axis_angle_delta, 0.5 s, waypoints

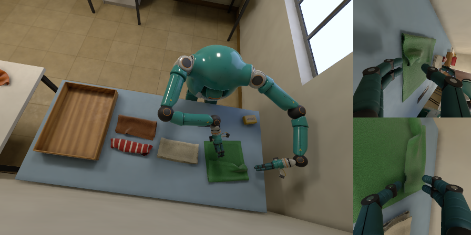R 529 82 81, 68 35 -65, 65 14 75, 42, tips 0 -30 146, 12 29 147, -12 29 147. L 586 345 79, 22 -75 -62, 10 -62 78, 38, tips 0 28 146, 12 -27 147, -12 -27 147. Base. Camera 757 -272 1117, -38 4 -92, -13 99 10

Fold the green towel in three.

right position: -0.6 -0.1 0.6; rotation: -0.48 0.19 0.85 11.5; gripper: 4.4; thumb: 0.0 -0.1 0.0; index: 0.0 0.1 0.0; middle: 0.0 0.1 0.0
left position: 0.0 0.1 0.3; rotation: -0.20 0.75 0.63 21.7; gripper: 3.9; thumb: 0.0 0.1 0.0; index: 0.0 -0.1 0.0; middle: 0.0 -0.1 0.0
base: 0.0 0.0 0.0
